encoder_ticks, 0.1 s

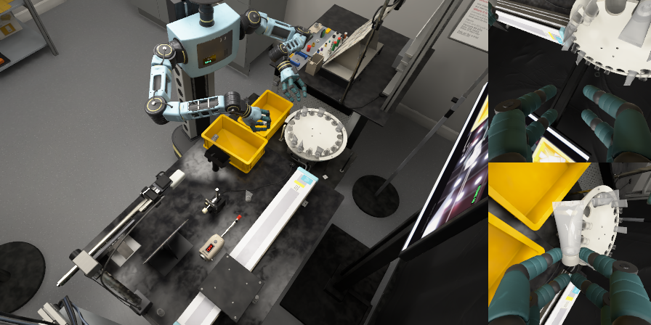R joints 78 41 -69 100 88 -62 -8, 548 -30 994, 31 61 -73, 32 66 68, 17, tips 18 -15 130, 19 18 131, -19 9 128, -19 -7 128. L joints 57 56 -51 135 25 -72 -1, 546 147 1063, 92 -18 -36, 0 89 -46, 33, tips 19 25 131, 19 -24 131, -19 -24 131, -19 25 131. Torso joints 633. Base. Camera 1170 -691 2110, -40 35 -85, 60 80 5
2932,2514,1267,3191,3045,1344,1961,17,18,-15,130,19,18,131,-19,9,128,-19,-7,128,2692,2681,1469,3580,2334,1232,2035,33,19,25,131,19,-24,131,-19,-24,131,-19,25,131,633,0,0,2048

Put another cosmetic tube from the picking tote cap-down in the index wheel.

2916,2493,1275,3177,3012,1448,2132,2,18,-10,128,19,7,127,-19,8,127,-19,-7,127,2752,2680,1354,3605,2213,1210,1829,33,19,25,131,19,-24,131,-19,-24,130,-19,24,131,634,0,0,2048
